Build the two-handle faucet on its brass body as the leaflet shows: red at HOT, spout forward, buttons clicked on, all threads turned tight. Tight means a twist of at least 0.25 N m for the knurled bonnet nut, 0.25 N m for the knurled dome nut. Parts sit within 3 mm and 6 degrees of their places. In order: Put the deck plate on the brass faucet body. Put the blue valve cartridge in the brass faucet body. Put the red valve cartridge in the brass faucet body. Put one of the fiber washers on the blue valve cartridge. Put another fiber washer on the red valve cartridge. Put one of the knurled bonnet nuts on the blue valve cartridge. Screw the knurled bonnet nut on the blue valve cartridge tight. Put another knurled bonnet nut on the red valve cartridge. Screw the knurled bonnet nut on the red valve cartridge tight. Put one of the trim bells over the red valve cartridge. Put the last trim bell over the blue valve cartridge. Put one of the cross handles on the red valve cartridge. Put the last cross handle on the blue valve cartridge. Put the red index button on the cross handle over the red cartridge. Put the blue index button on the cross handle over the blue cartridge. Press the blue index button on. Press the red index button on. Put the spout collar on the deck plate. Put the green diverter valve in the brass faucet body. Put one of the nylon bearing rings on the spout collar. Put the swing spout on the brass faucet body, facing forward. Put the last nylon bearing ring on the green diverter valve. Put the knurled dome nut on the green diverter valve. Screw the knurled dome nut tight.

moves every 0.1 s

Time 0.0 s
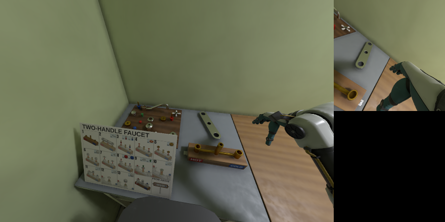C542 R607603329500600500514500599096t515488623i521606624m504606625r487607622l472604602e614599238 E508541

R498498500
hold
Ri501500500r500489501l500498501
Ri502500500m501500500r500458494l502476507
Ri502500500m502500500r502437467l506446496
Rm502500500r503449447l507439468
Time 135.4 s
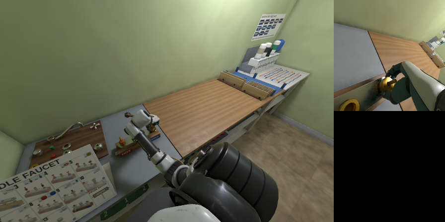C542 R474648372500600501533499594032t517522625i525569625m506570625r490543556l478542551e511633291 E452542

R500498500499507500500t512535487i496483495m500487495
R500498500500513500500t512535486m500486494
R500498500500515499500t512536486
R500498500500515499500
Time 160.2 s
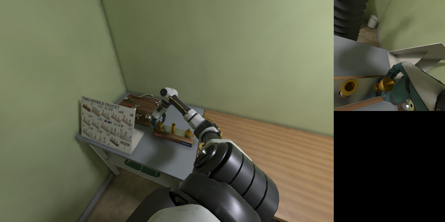C542 R487647379499600501423500437038t515520624i523573625m506573625r490541566l479539560e546605328 E452542

R500499498500479499500t500504500i500496500
R500499498500497499500t501500500i500501500m500499500
R501499499500512499500t501514497i500496499m500494498r500500498l500500499
R501499499500527500500t502527493i499489498m499489496r500500497l501500497
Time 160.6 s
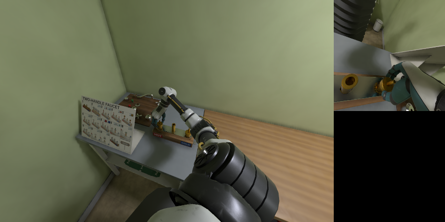C542 R487647379500600500421500438034t515522624i524571625m506571625r490541565l478539559e542606329 E452542

R501499499500538500500t503532490i499486497m499486495
R501498498500543500500t503528492i498487497r500500497l501501497
R500498498501543500500t503526492i498486496m500486495r500500497l501500498
R500499498501542500500t504523494i498487497m500487496l500500498
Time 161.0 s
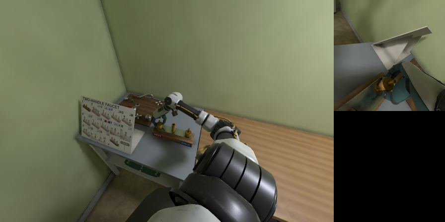C542 R487647379501600500400501497032t514523624i524571625m506570625r490540562l479540555e563601324 E452542

R499499498500539500500t503520495i499490498m500489497r500500497l500500498
R499498498500538501500t503516497i499492499m500491498l500500498
R499498498501538501500t504514497i499493499m500492498r500500497l500501498
R499498498501538500500t504512498i499494499m500493498r500501497l500501498
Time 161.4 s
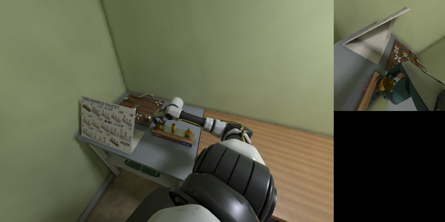C542 R487647378500600500414500552033t514523624i524571625m506571626r490540559l479540553e572599318 E452542

R499499499500540500500t504509498i499495499m500494498l500501498
R499499499500545500500t503508498
R499498499501550500500r499501499l500501499
R499498499501549499500t502509498i499494499
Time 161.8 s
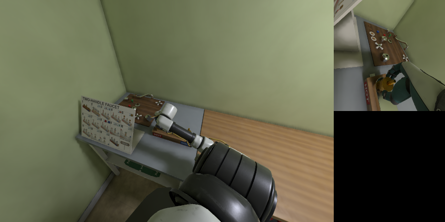C542 R487647379499600500457500590034t515522624i524572625m506571625r490541557l478541551e559618307 E452542

R499498499500543499500t502508499i499495499m500495499
R499498498500531499500t500502500i500499500m500499500r501500500
R499498498500520499500t500499500i500502500m500501500l500499500
R500498498500511499500t501497500i500504500m500503500
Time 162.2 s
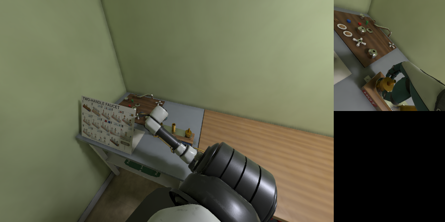C542 R487647379499600500506500600037t514521624i524573626m506573626r491542557l478541551e539629300 E452542

R500498499t501495500i500505500m500506500r500499501l500499501
Rt501494500i500505500m500506499r500498503l501498503
Rt500496500i500503500m500504499r499499506l501499505
Rt500499500i500501500r499500504
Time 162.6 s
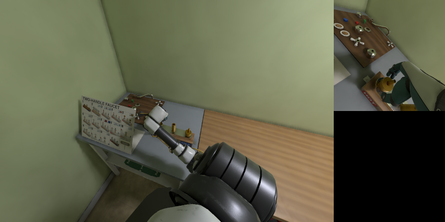C542 R487647379500600500508500600048t515516624i524578626m506578625r490540561l479539555e537630300 E452542

Rr500500503l500500502
R499499499m501500500r500500502l500500502
R499499500r500499503
Rr500500502l500500502
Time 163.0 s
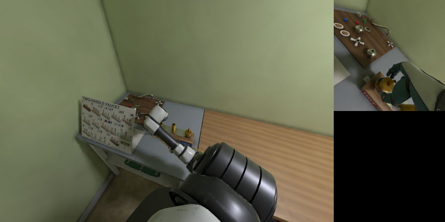C542 R487647379500600500508500600047t515516624i524578626m507578625r490540564l478540557e536630300 E452542

Rr500500502l500500502
R500499499
Rr500500501
R500499499501495500500
R499499499501488500500
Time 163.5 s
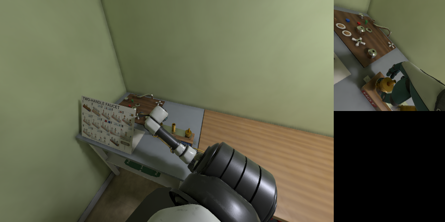C542 R488648379500600501502499600047t515516624i524578626m507578625r490540566l478540559e538629300 E452542

R499498499500477500500
R500498499500466500500
R500499499500458500500
R499499499499452500500
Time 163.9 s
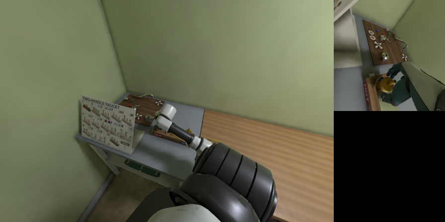C542 R487648379501600501450500587047t515516624i524578626m507578625r490540566l478540559e557620307 E452542

R499498498499452500500
R499497498500457501500
R498497499500460501500
R498498500500462500500
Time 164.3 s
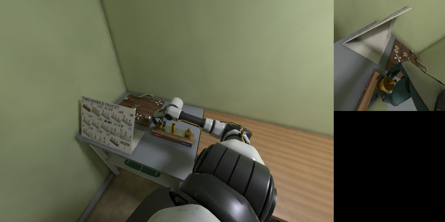C542 R487648379501600501408501539047t515516624i524578626m507578625r490540566l478540559e571600318 E452542

R499498501500463500500
R499498500499463500500
R499498500499460500500
R499499499500458500500t500502500i500497500m500498500
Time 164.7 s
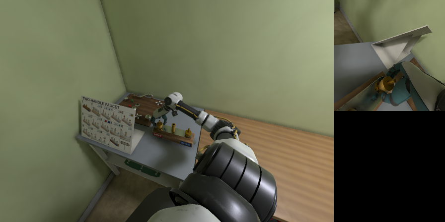C542 R487648379501600500402501482047t515516624i524578626m507578625r490540566l478540559e562601324 E452542

R499498499500457501500t500505500i500495500m500496500
R499498499500458500500i500495500m500496500
R498498498500465500500t500504500i500494500m500496500
R499498498500476499500t500504500m500496500
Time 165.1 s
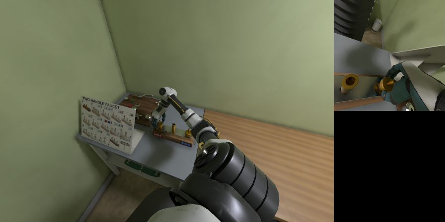C542 R487647379499600500427499432038t516520624i524572626m507573625r490540566l478540559e543606328 E452542

R500498499500491499500t500499500m500496500
R501499499500507499500t500508499i499495499
R501499499501523499500t501522494i498489497m499493497r500501498l501500498
R501499499501536500500t502531491i498485496m499488496r500500497
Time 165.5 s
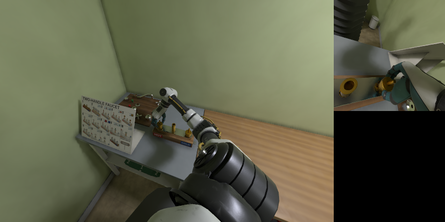C542 R487648379501600500420500440034t515521624i524570625m507571625r490540565l479540559e545606328 E452542

R501499499501542500500t503526492i498486496m499489496l501500497
R500498499500543500500t502524494r500500497
R500498499500543500500t503521495i498487497m500490497r500500497l500500498
R500498499501540501500t503519495i499488497m500491497r500500497l500500498
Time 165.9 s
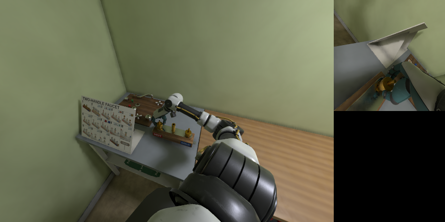C542 R487648379501600500400501508033t514523624i524570625m506571625r490540561l479540555e565600323 E452542

R499498499501538501500t503517496i499490498m500493498r500500497l500501498
R499498499501537500500t503515497i499491498l500501498
R499498499501537500500t503514497m500494498r500501497l500501498
R499498499501538500500t503513497i498492498l500501498
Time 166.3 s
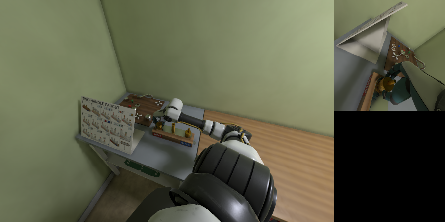C542 R487648379500600500420500560034t515522624i524570625m506571625r491541558l479541553e571601317 E452542

R499498499500544500500t503512498
R499498500500549500500r499501499l500501499
R499498500501549499500t503514497i499491498m500493498
R499498499501545499500t502513498i499492499m500495499
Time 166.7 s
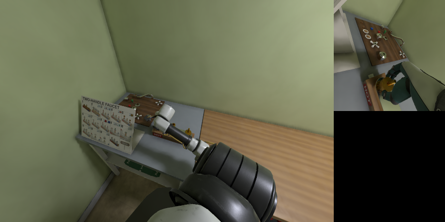C542 R487648379499600500477500597034t515521624i524570625m506571625r490541557l478542551e553622305 E452542

R499498499500535499500t501506499i500497499m500498499
R499498499500524499500t500499500i500501500m500501500r501499500
R500498499500507499500t501497500i500503500m500503500
R500498499500491499500t501495500i500505500m500504500
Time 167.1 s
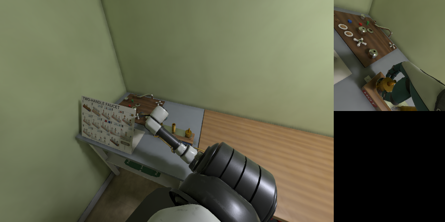C542 R488648379500600500501500600039t515519624i524572626m506573625r491541557l478542551e540629300 E452542

R501499499500476499500t501494500i500506500m500506500r500499502l500499501
R500499499500464499500t500496500m500503500r499501505l501497503
R500498499500456500500t500499500m500502500r499500505l501497504
R499499499500451500500l500499505
